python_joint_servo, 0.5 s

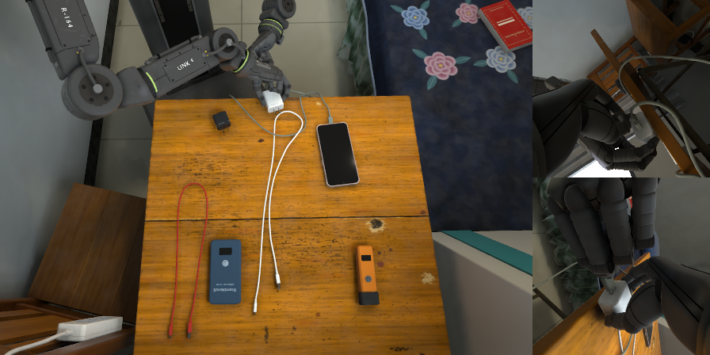R joints 61 13 -112 110 5 -56 32, 360 113 669, 52 -3 -85, 8 100 1, 35, tips 10 12 104, 16 61 105, 2 60 105, -9 36 47, -19 35 42. L joints -41 29 -17 117 143 -21 138, 307 117 680, 98 -12 -13, 12 99 0, 0, tips 13 -36 102, 14 -44 102, 5 -37 61, -8 -34 55, -18 -33 49. Torso joints 611. Base. Camera 827 -133 1551, -30 15 -94, 44 90 0
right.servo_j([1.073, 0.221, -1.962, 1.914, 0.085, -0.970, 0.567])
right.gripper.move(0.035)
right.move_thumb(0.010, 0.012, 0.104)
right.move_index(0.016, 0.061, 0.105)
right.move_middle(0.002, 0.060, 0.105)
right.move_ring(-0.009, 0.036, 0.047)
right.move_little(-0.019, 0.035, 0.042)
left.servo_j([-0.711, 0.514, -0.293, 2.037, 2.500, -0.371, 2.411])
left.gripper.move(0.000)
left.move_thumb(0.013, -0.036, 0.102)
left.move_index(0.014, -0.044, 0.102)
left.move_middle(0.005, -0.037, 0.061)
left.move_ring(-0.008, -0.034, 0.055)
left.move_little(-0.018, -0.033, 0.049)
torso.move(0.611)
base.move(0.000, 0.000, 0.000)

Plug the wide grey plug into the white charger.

right.servo_j([1.066, 0.223, -1.964, 1.908, 0.076, -0.965, 0.572])
right.gripper.move(0.020)
right.move_thumb(0.022, 0.062, 0.079)
right.move_index(0.017, 0.035, 0.096)
right.move_middle(0.005, 0.035, 0.093)
right.move_little(-0.018, 0.035, 0.042)
left.servo_j([-0.705, 0.490, -0.288, 1.990, 2.501, -0.407, 2.392])
left.gripper.move(0.005)
left.move_thumb(0.013, -0.027, 0.105)
left.move_index(0.013, -0.052, 0.105)
left.move_middle(0.005, -0.036, 0.063)
left.move_ring(-0.008, -0.034, 0.056)
left.move_little(-0.017, -0.033, 0.050)
